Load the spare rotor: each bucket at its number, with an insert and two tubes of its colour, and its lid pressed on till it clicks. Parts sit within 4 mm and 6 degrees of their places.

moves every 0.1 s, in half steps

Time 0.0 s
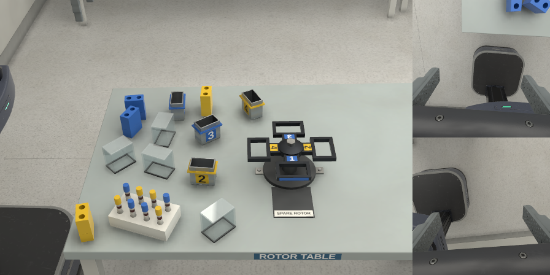C540 R351682463500600500492500400110e283604497 L405675606500600500492500400110e334605636

R498498502 L498498502
R498492502 L498492502
R498480500e500482500 L498480500e500482500
R498464500e500464500 L498464500e500464500
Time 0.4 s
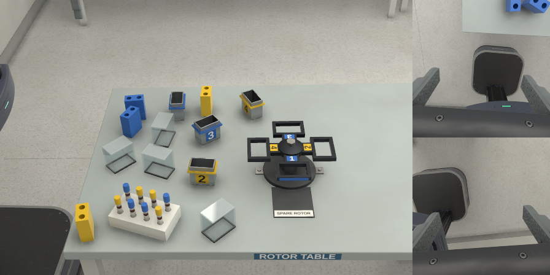C540 R351678463500600500492500400110e283603497 L405671605500600500492500400110e334603636

R498458502e500456500 L498458502e500456500
R498466502e500460500 L498466502e500460500
R498480502e500476500 L498480502e500476500
L498492500
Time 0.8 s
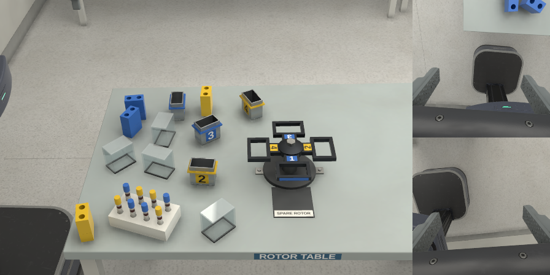C540 R351673463500600500492500400110e283595497 L405666606500600500492500400110e334596636

R498498500
hold
hold
hold
B500499502
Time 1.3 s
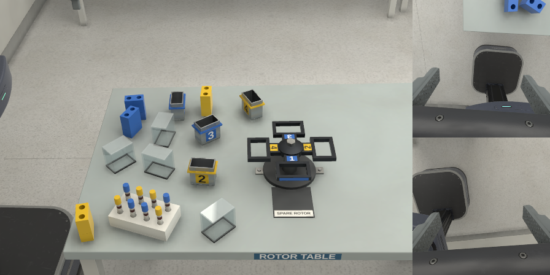C540 R351673463500600500492500400110e283595497 L405665605500600500492500400110e334596636

B501497508
B502495517
B504492526
B505489535
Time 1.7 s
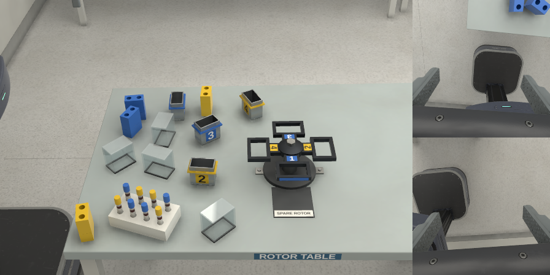C540 R358672464500600500498500400110e287595494 L403665609500600500498500400110e331596636

B506486543
B507484550
B508482556
B509481563
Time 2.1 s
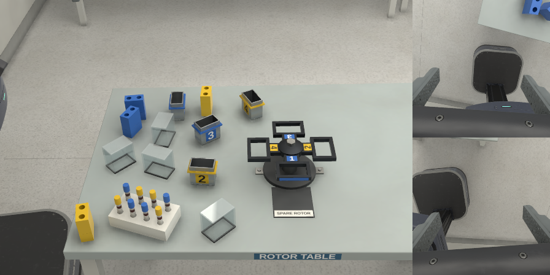C540 R376673468500600500513500401110e301595487 L398665618500600500514500401110e324596634

B510479567
B511477575
B512476577
B512475582
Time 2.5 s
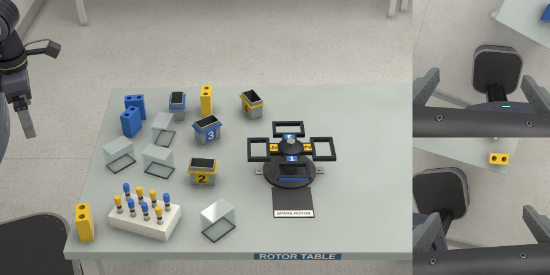C540 R401673479500600500535500406110e322595481 L389665631500600500535500406110e313596629

B512474583
B512474583
B513474584
B513475582
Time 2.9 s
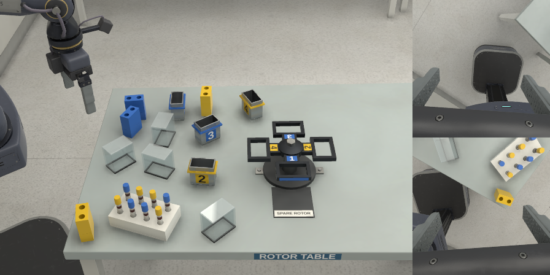C540 R425673497500600500557500418110e347595480 L375665641500600500558500418110e302596621

B512475580
B512476578
R496498499 B512476577
B511478571
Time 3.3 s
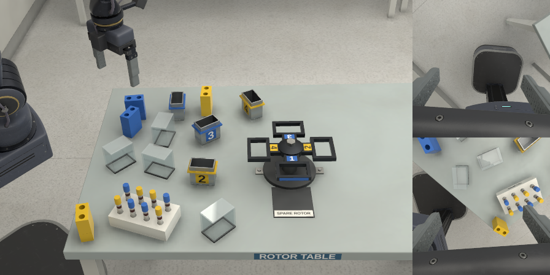C540 R442673519500600500575500433110e371595484 L361665648500600500575500434110e294596611

B509480564
B508482559
B507483555
B506486546
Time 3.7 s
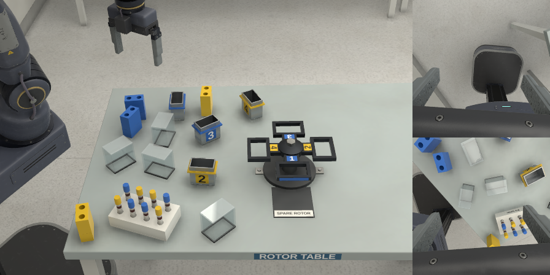C540 R451673537500600500585500447110e388595491 L349665650500600500585500447110e290596602

B506488538
B505490530
B503493522
B501496512
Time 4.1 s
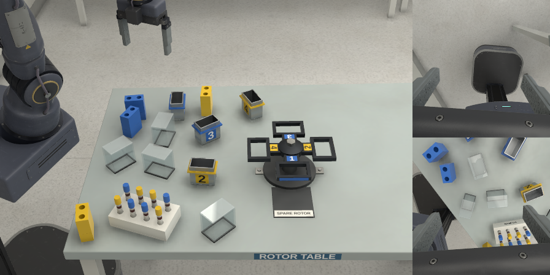C540 R455673546500600500589500454110e397595496 L344665651500600500589500454110e288596597

hold
hold
hold
hold
hold
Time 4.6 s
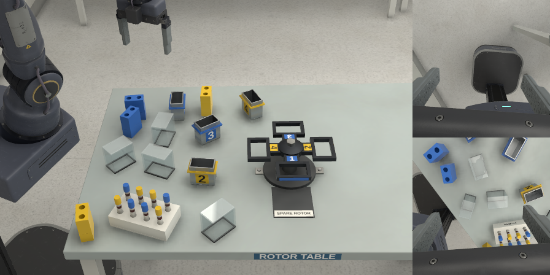C540 R455673546500600500589500454110e397595496 L344665651500600500589500455110e288596597

R498488498
R500482498500500500460
R506496499500504500460
R516518500500508500460
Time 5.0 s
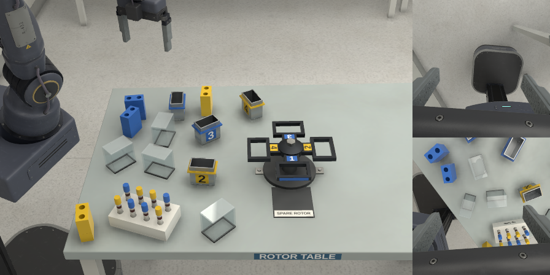C540 R455671546500600500589500453104e397595497 L344665651500600500589500455110e288596597

R530546503500514500460
R540566502500520500464
R548578503500522498500
R552586504500524498500
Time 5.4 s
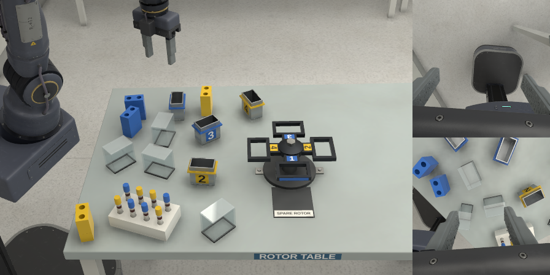C540 R464684547500600500582500442054e406595504 L344665651500600500589500455110e288596597

R550586504500524500500
R548586503500524500500
R548588503500522498500
R548588503500522498500
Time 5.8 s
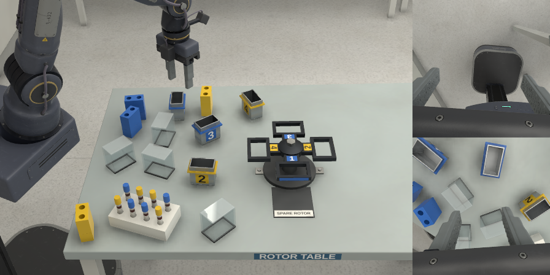C540 R474703548499600500570500429054e421598516 L344665651500600500589500455110e288596597

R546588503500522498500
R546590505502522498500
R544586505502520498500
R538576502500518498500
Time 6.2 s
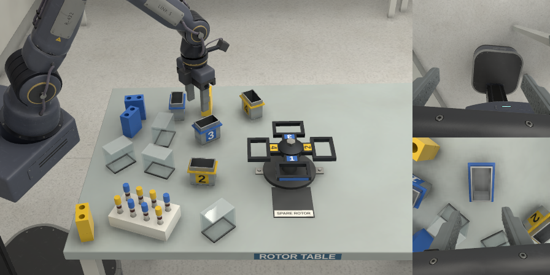C540 R485722550500600500558500419054e436606526 L344665651500600500589500455110e288596597

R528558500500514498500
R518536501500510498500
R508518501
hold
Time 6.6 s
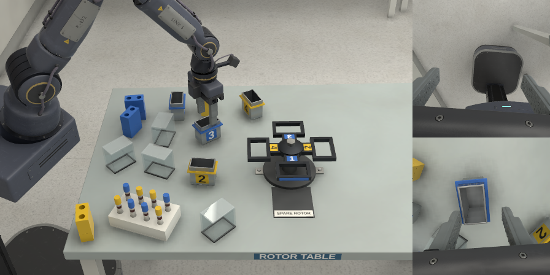C540 R489732550500600500552500414054e444612531 L344665651500600500589500455110e288596597

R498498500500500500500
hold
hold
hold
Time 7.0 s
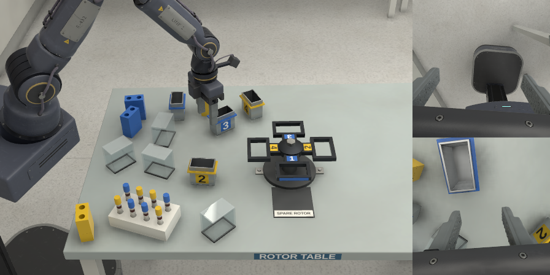C540 R489732550500600500552500414054e444612531 L344665651500600500589500455110e288596597

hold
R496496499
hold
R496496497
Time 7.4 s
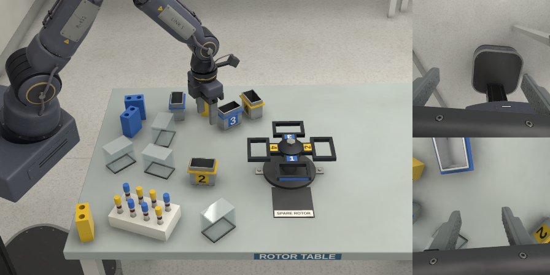C540 R489732550500600500552500414054e443612531 L344665651500600500589500455110e288596597

hold
hold
hold
R498486500
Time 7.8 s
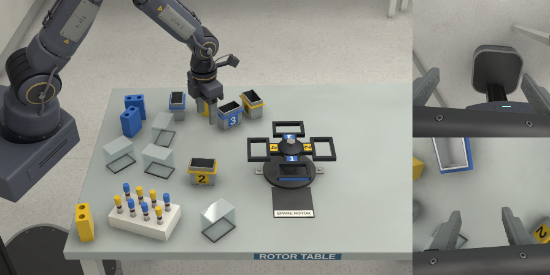C540 R489731550500600500552500414054e443612531 L344665651500600500589500455110e288596597

R500478502500504500500
R501480504500512500500
R503490507500518500500
R504496511500526500500
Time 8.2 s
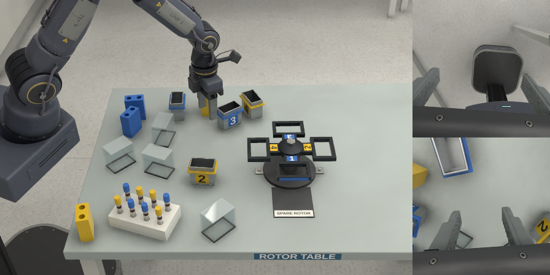C540 R490728551500600500543500410054e442611531 L344665651500600500589500455110e288596597

R506498513500534500500
R508498515500538500500
R508498515500538500500
R508498515500538498500
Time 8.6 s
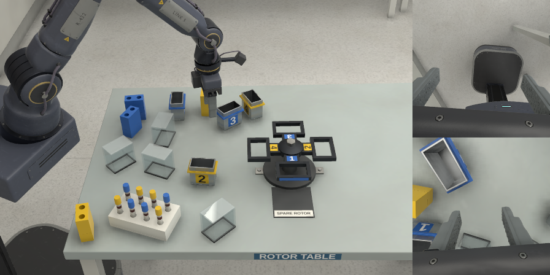C540 R492728555500600500516500401054e442612534 L344665651500600500589500455110e288596597

R507498517500538498500
R508498515500536500500
R508500515500536500500
R508500515500538500500
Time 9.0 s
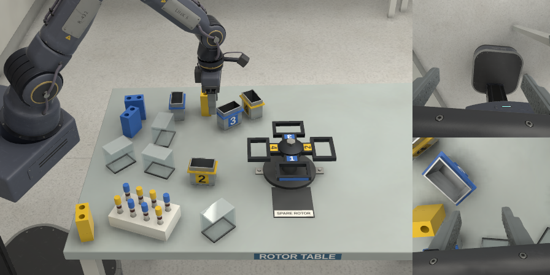C540 R494728558500600500489500401054e443613539 L344665651500600500589500455110e288596597

R507500517500538500500
R510500516500538500500
R508502515500536500500
R508502515500536498500
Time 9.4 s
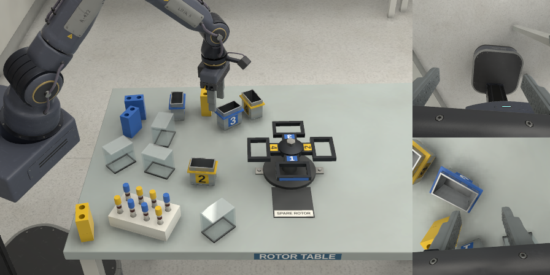C540 R496729562500600499461499408054e443615543 L344665651500600500589500455110e288596597

R508504515500536498500
R508504515500538500500
R508504515500538500500
R508504515500536500500
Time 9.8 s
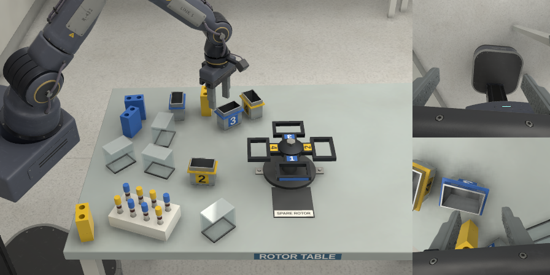C540 R498730566500600499437499422054e444617548 L344665651500600500589500455110e288596597

R507504517500536500500
R506504513500536500500
R508502515502534498500
R504502511500526498500
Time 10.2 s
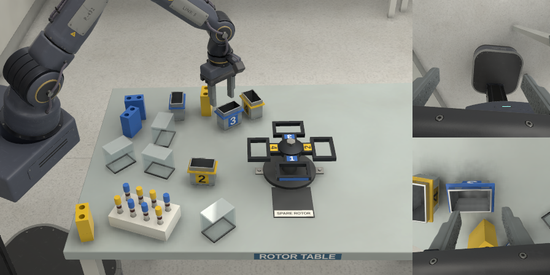C540 R500731569500600500420500441054e444619552 L344665651500600500589500455110e288596597

R503502507500516500500
R500500502500508500500
hold
hold
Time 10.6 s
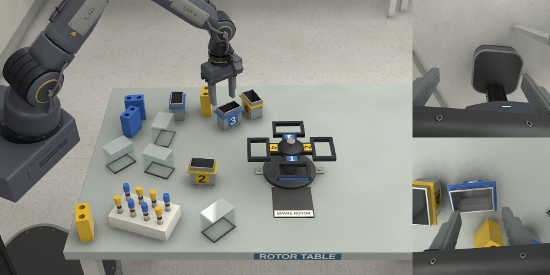C540 R500732569500600500416500445054e444620554 L344665651500600500589500455110e288596597

hold
R498488500
R500480498500500500526
R505486497
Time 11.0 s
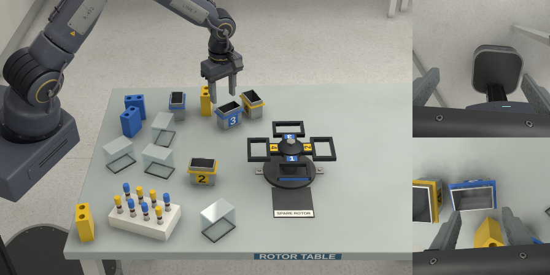C540 R501729569500600500416500445054e444619553 L344665651500600500589500455110e288596597

R511498496
R517508494
R519514493
R511510494
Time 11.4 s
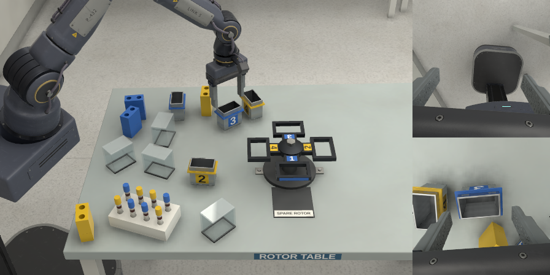C540 R504732568500600500416499445080e446622553 L344665651500600500589500455110e288596597

R505502497
hold
hold
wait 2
R498514500500498500500
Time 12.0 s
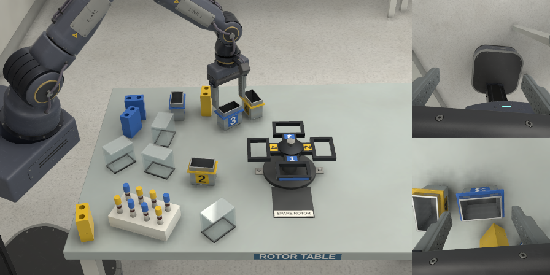C540 R505732568500600500416500445080e447622553 L344665651500600500589500455110e288596597

R496530501
R498536502
R498530500502500498500
R498516500
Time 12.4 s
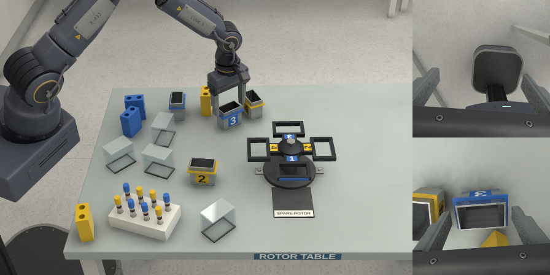C540 R505739568500600500417500444080e449626555 L344665651500600500589500455110e288596597

R498504498
hold
R498498500500500500472
R498498500
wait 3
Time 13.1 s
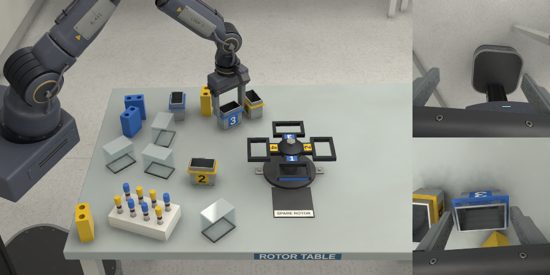C540 R505739569500600500417500444069e449627555 L344665651500600500589500455110e288596597

hold
hold
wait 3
R498482498
R501462496500502500500
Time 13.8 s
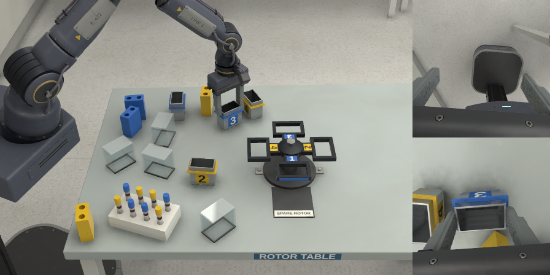C540 R505739568500600500417500444063e449626554 L344665651500600500589500455110e288596597

R510436487500506500500
R522418477500510500500
R533414469500516500500
R542422462500520500500
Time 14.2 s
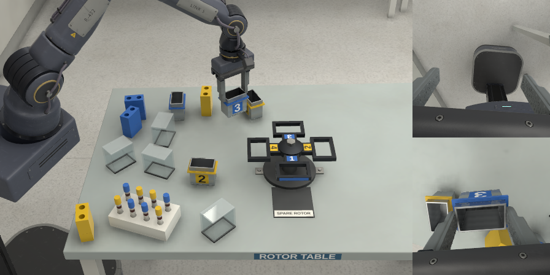C540 R509723564500600500413500451063e446620550 L344665651500600500589500455110e288596597

R554442450500526500500
R564462439500532500500
R566478435500534500500
R566482437500532498500
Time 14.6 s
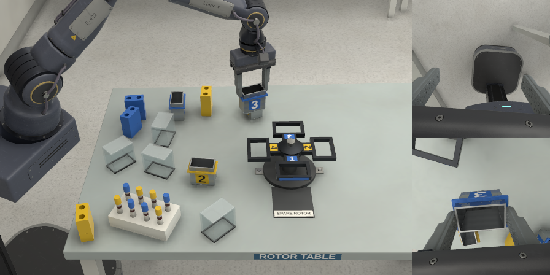C540 R522714553499600500404499471063e451624546 L344665651500600500589500455110e288596597

R564486439498532498500
R562492441498530500500
R559498442500530500500
R554502448500528498500
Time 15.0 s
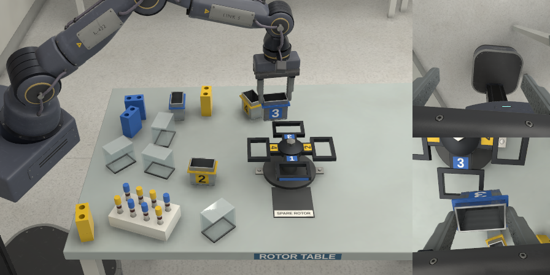C540 R536713540499600500400499493063e460636541 L344665651500600500589500455110e288596597

R545504456500522498500
R531506470500514498500
R512502486500508498500
hold
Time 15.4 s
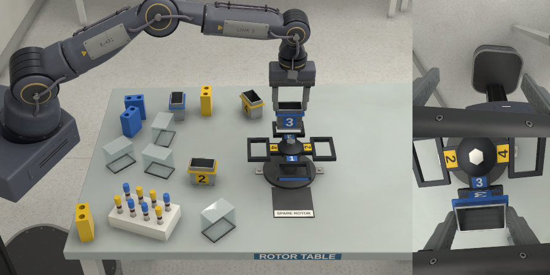C540 R543715533500600500400500506063e466645536 L344665650500600500589500455110e288596597

R498496500
hold
hold
hold
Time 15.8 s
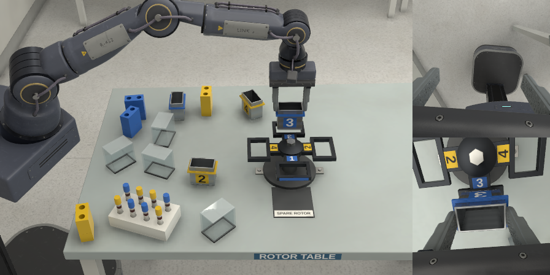C540 R544715533500600500400500506063e466645536 L344665651500600500589500455110e288596597

R496502499500498500500
R496510497500496500500
R498518498
R498522500
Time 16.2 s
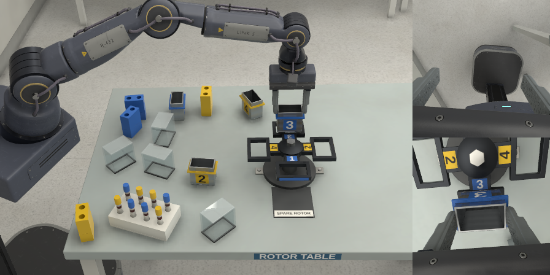C540 R544717533500600500400500504063e466646536 L344665651500600500589500455110e288596597

R498524500
R496530499
R496542499502500500500
R496554497
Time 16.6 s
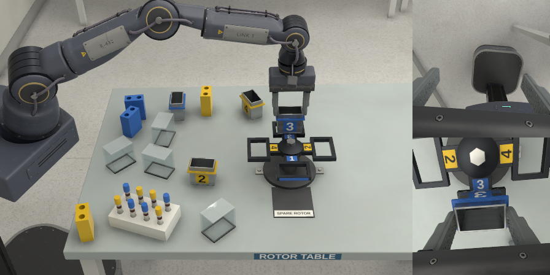C540 R544718533501600500400501504063e467648536 L343665651500600500589500455110e288595597

R496568497
R497578495
R497586495
R507504497500500500500
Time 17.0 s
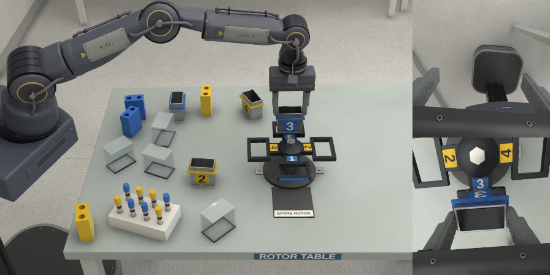C540 R544719534500600498400500504063e467650536 L342666651500600500589499455110e288595597

L509498497
R505504497502500500500
R492506499
hold
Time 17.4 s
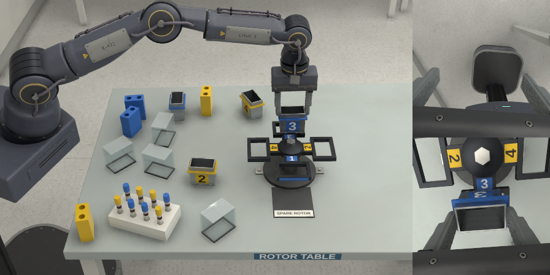C540 R545718533501600499400501504063e467649536 L344665651500600500589500455110e288596597

R494504499
R494502499
R494500497
R494498497
R494496497
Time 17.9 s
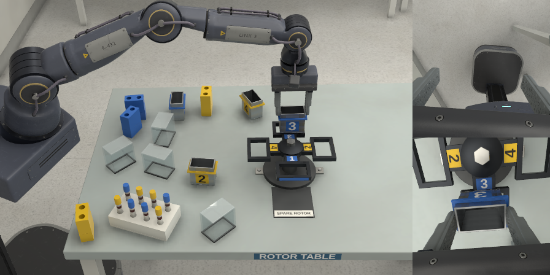C540 R545718533501600499400501504063e467649536 L344665651500600500589500455110e288596597

R494488499
R496480499
R498476500
R498480498
